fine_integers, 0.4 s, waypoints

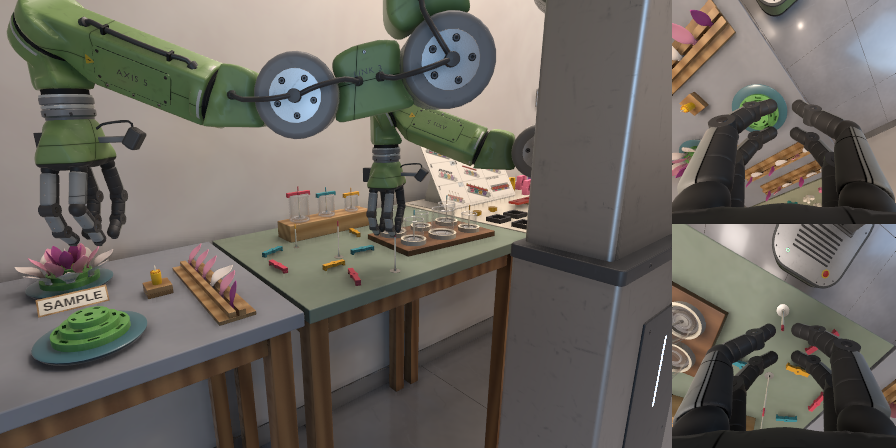R 354 -45 900, -1 0 -100, -48 88 0, 17, tips 18 -16 146, 18 16 146, -18 16 146, -18 -16 146. L 319 514 1007, 0 0 -100, -80 60 0, 16, tips 18 16 146, 18 -16 146, -18 -16 146, -18 16 146. Base. Camera -314 540 1149, 80 -54 -26, -56 -82 -4
35362,-4478,90048,7785,-30335,-28,1655,1842,-1629,14629,1842,1626,14626,-1842,1596,14642,-1842,-1563,14643,31906,51434,100675,13989,-28092,-36,1554,1841,1596,14635,1842,-1558,14639,-1842,-1552,14639,-1842,1558,14639,0,0,0

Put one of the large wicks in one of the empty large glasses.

35364,-4485,89295,7785,-30349,-11,1656,1842,-1635,14627,1842,1571,14616,-1842,1648,14640,-1842,-1489,14635,31903,51431,100630,13997,-28083,-27,1581,1841,1592,14640,1842,-1643,14605,-1842,-1638,14605,-1842,1643,14605,8,8,1
